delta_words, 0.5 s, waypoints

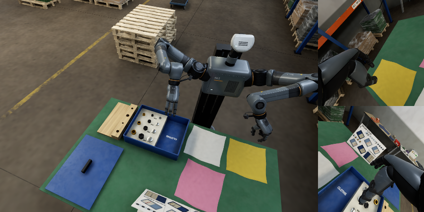R 110 776 668, 0 100 0, -17 0 -98, 96, tips 17 -13 122, 29 106 123, 6 107 125, -18 107 121. L 607 870 527, 0 100 0, -64 0 77, 16, tips 16 -24 123, 26 -69 125, 6 -44 75, -13 -40 67. Base. Camera 1985, 2 76 65, 100 -3 0

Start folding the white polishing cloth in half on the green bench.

R right 1 tipaway 0 L right 1 tipaway 0 open 1t499499500i500501500m500500500r500500500 B500500370
